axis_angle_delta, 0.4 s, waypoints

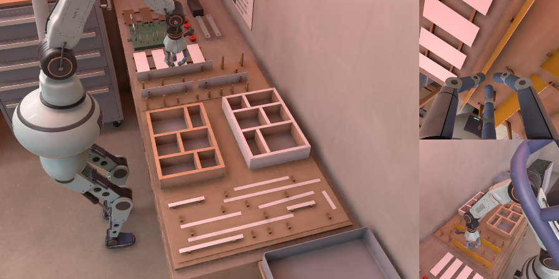R 407 126 102, -1 21 -98, 3 -98 -21, 18, tips 0 -17 146, 14 9 147, -15 8 146. Base. Camera 206 -1271 1079, 17 68 -72, 97 -25 0

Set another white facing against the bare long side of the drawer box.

position: 0.1 1.3 -3.5; rotation: 0.44 -0.02 -0.90 1.6; gripper: 1.7; thumb: 0.0 0.0 0.0; index: 0.0 0.0 0.0; middle: 0.0 0.0 0.0
base: 0.0 0.0 0.0
